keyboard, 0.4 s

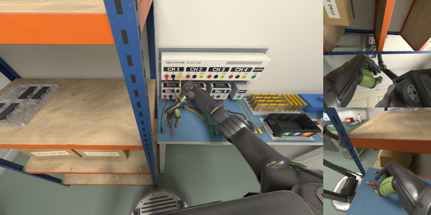R 61 566 367, 5 76 -64, -100 8 1, 7, tips 14 31 125, 16 63 125, 6 43 74, -10 40 66, -22 39 59. L -217 563 -61, 75 -66 5, -7 -15 -99, 10, tips 15 -34 125, 21 -59 126, 4 -59 126, -13 -60 122, -28 -62 109. Base. Head -9 49. Camera 610, 0 75 66, 100 0 0

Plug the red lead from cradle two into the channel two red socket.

R> f6 s1 x1 L> x1
